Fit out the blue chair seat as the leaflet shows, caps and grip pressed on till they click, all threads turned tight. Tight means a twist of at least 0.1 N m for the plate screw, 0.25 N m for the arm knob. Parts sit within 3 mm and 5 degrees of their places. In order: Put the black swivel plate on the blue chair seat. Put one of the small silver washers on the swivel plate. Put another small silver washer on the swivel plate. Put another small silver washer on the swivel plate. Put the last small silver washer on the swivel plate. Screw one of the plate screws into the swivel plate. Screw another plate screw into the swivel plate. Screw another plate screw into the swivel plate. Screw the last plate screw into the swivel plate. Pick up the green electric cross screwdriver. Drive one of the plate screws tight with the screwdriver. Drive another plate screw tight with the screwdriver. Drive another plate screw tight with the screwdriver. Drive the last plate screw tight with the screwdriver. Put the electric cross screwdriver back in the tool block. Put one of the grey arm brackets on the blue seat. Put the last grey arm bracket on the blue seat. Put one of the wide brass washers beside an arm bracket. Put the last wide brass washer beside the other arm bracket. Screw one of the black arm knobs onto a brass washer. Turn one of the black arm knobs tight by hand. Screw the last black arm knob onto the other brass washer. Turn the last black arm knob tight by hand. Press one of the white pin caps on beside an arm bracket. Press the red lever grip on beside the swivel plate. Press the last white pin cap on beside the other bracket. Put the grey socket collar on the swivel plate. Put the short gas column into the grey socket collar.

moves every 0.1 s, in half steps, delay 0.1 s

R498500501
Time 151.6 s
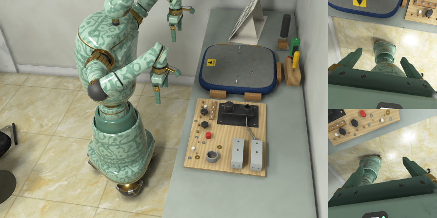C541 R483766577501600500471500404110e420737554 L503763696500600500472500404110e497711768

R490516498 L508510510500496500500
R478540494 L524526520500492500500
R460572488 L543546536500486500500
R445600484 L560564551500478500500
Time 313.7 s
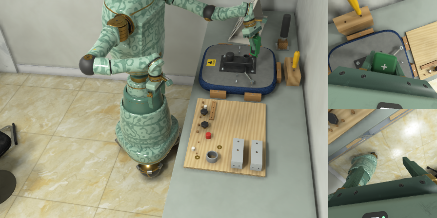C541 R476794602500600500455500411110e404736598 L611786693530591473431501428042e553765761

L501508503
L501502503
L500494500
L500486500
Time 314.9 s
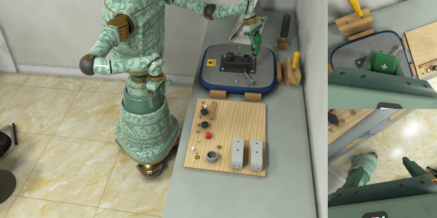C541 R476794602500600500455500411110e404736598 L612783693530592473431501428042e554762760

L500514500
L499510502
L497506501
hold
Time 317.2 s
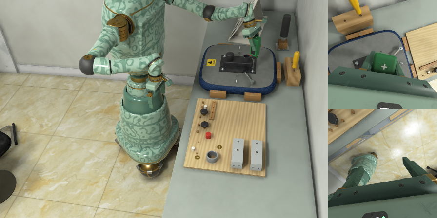C541 R476794602500600500455500411110e404736598 L612787693530591472432500427042e553765761

L499512502502506501500
hold
hold
hold
L499510502
hold
L499512502
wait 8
L501510503504504501500
hold
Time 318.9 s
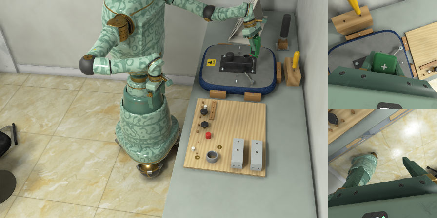C541 R476794602500600500455500411110e404736598 L611787693530591471431500428042e553765761

L499512502
hold
hold
hold
hold
hold
L501512503502504501500
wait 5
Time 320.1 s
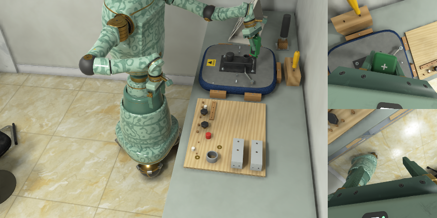C541 R476794602500600500455500411110e404736598 L612787693530591471430500428042e553765761

hold
L499512502504504499500
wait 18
L501512503503504499500
hold
hold
hold
hold
hold
hold
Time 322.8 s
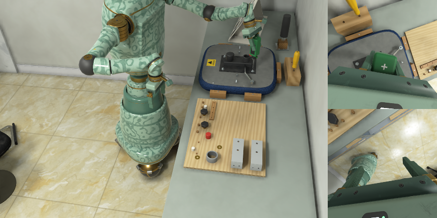C541 R476794602500600500455500411110e404736598 L611787693530591471430500429042e553765761

hold
hold
hold
L501510503504504499500
hold
L501512503
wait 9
L502506505503500499500
L502502505503496499500
L502494505503494499500
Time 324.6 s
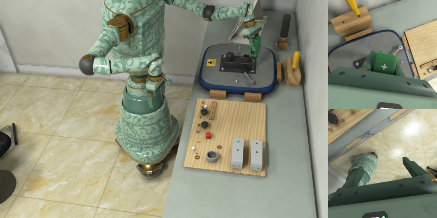C541 R476794602500600500455500411110e404736598 L611787693530591471429500429042e553765761

L501486504
L501478504
L499476502503500499500
L498484499
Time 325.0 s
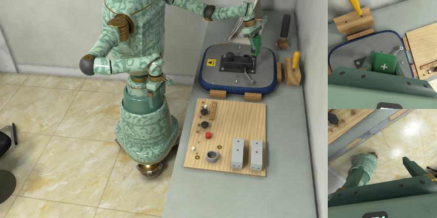C541 R476794602500600500455500411110e404736598 L612785693531591473431502427042e554763760

hold
hold
hold
L499506502
L501514503499500502500
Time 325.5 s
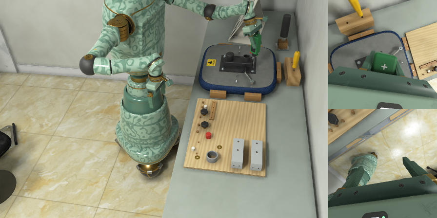C541 R476794602500600500455500411110e404736598 L612784693531591473431502427042e554763760

L501512503
hold
hold
hold
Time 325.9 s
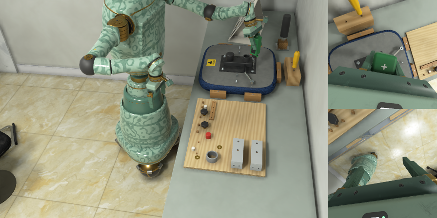C541 R476794602500600500455500411110e404736598 L612786693530592473431501427042e554764760

L497500501
L499506502
L499510502
L500512500
L500514500
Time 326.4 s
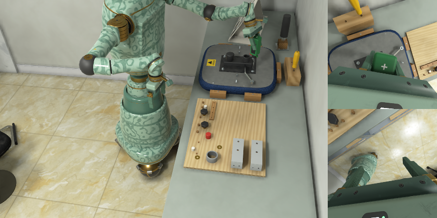C541 R476794602500600500455500411110e404736598 L612786694530591473431501427042e554764760

hold
hold
L499512502
L499512502500502500500
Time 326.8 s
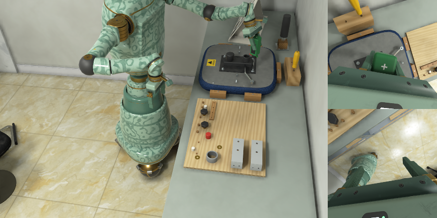C541 R476794602500600500455500411110e404736598 L612787693530591473431501427042e554764760

hold
hold
L502510501
hold
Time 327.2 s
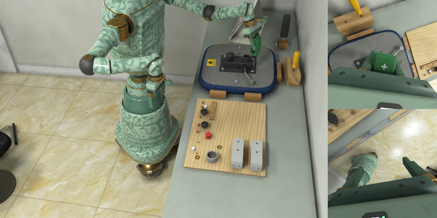C541 R476794602500600500455500411110e404736598 L612786693530591472431501428042e554765761

L500512500
hold
hold
hold
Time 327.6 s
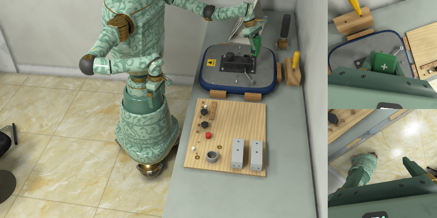C541 R476794602500600500455500411110e404736598 L612787693530591472431501428042e554765761

hold
hold
hold
hold
